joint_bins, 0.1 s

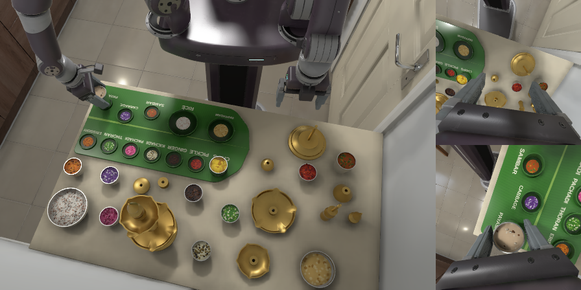R joints 61 31 42 93 4 32 3, 200 -424 63, -13 30 -95, 92 38 0, 65. L joints 0 0 13 142 0 25 0, 277 187 234, 0 0 -100, 0 100 0, 94. Torso joints 779. Base. Camera 754 23 1007, -40 -5 -92, -9 100 -1

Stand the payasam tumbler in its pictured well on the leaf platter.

128 128 128 128 128 128 128 185 128 128 128 128 128 128 128 255 128 128 128 128
